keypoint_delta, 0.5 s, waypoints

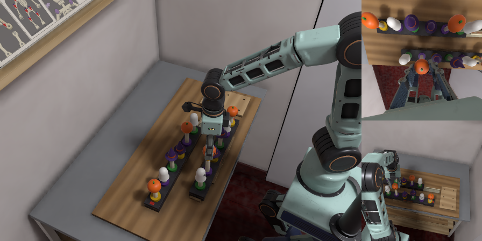R 83 851 666, 0 100 0, 12 0 99, 42. Base. Camera 1035, -1 73 68, 100 1 0

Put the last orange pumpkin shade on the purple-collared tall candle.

R498527501501499505500499494 B500500500
